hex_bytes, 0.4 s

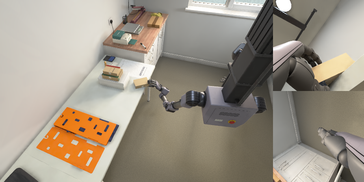R 846 1090 1140, -53 -13 84, 18 95 26, 29, tips 55 104 74, 30 143 97, 5 153 102, -20 145 98, -44 122 85. L 86 1239 1150, -100 0 6, 0 100 0, 53, tips 15 -13 125, 23 -80 125, 5 -82 126, -14 -82 122, -35 -82 109. Base. Camera 1259, -3 76 65, 100 4 0

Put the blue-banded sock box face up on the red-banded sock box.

800800800800800800B1580080080080080080080080080080080080080080080081A7F48398188018129978017C88007FA8497FE8008517FF80584D800814853800800800800
